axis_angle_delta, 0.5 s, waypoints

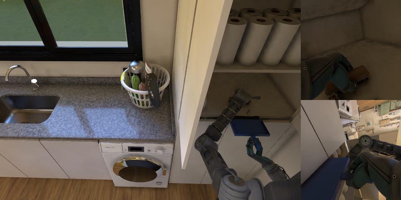R 407 39 222, 71 17 68, -20 98 -3, 18, tips 13 28 124, 23 61 126, 4 62 126, -12 54 117. L 713 58 254, 22 -34 -91, -97 -8 -21, 39, tips 15 -18 124, 21 -72 125, 4 -71 126, -12 -70 122. Base. Camera -250 516 1112, 70 13 -70, 17 -99 -1

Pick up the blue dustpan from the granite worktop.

right position: 0.1 0.0 0.1; rotation: -0.30 -0.65 0.70 0.4; gripper: 0.3; thumb: 0.4 3.0 -1.1; index: -0.2 -1.5 -0.5; middle: 0.1 -1.0 -0.4; ring: 0.1 -0.8 -0.4
left position: -4.9 -0.7 0.0; gripper: 2.4; thumb: 0.2 -3.3 -1.0; index: 0.0 1.9 -0.5; middle: 0.0 0.9 -0.2; ring: 0.0 0.6 -0.2
base: 0.0 0.0 0.0
